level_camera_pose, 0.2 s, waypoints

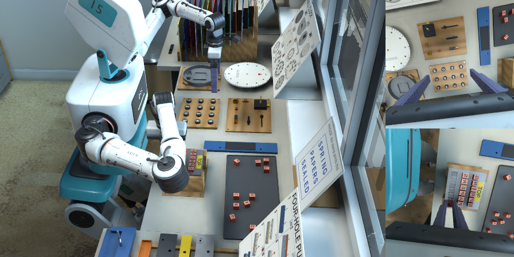R -129 1081 1173, 0 100 0, 99 0 -11, 17. L 48 1012 1578, 0 100 0, -12 0 -99, 128. Base. Camera 1958, -3 62 78, 100 5 0
R468770543500600500599500489017 L512753645500600500488500401128 B500500500

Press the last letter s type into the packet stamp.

R468773543500600500599500489000 B499500500
